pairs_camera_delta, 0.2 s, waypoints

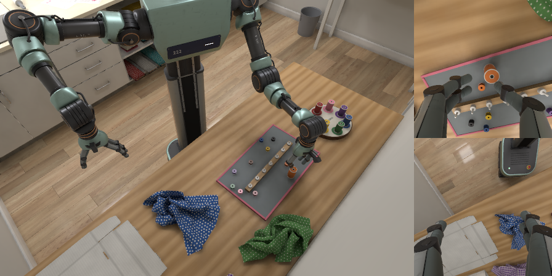R -367 74 947, 3 60 80, 93 -31 19, 126, tips 0 -75 146, 12 74 147, -12 74 147. L 381 104 1115, 4 60 80, -89 38 -25, 38, tips 0 28 146, 12 -27 147, -12 -27 147. Base. Camera 1056, -3 -61 -80

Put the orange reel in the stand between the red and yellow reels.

R: position x=+0 y=+0 z=+0 | L: position x=-14 y=+12 z=-7 rotation rx=-0.3 ry=+0.0 rz=+0.0 grip=+1 thumb thumb_x=+0 thumb_y=+0 thumb_z=+0 index index_x=+0 index_y=+0 index_z=+0 middle middle_x=+0 middle_y=+0 middle_z=+0 | base forward=+0 left=+0 turn_left=+0.0
